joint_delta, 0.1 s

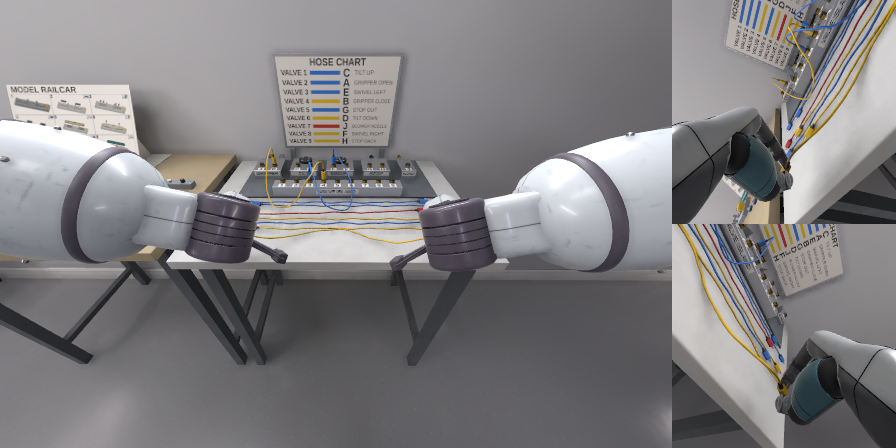R joints 148 51 -124 139 35 -101 80, 634 -272 913, 20 -59 -78, 97 1 24, 0, tips 20 46 152, 26 72 154, 9 56 79. L joints 149 49 -124 138 36 -101 82, 644 265 914, 20 59 -78, -97 0 -25, 0, tips 20 -44 152, 25 -71 154, 9 -55 79. Torso joints 312. Base. Head 0 40. Camera 254 0 1271, 77 0 -64, 0 -100 0

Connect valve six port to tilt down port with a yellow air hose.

R512533559463564605457500t506519493i502481493m500500500 L503534562450553606451500t506479493i503519492m500501501 B500500500
